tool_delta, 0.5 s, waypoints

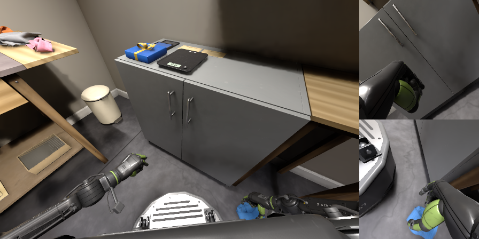R 371 789 65, -13 90 -42, -43 33 84, 45, tips 15 8 124, 15 92 126, 6 43 75, -10 40 66, -21 39 60. L -161 568 223, 31 86 39, -54 50 -67, 0, tips 21 -44 80, 18 -47 124, 6 -43 74, -10 -40 66, -22 -38 60. Base. Camera 1042, 0 74 67, 100 0 0

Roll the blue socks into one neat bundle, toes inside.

R496500512511496475495t500502500i500495500m500500499r500500499l500500498 L500501500t500499501i500499500m500500500r500500500l500500500 B500500501
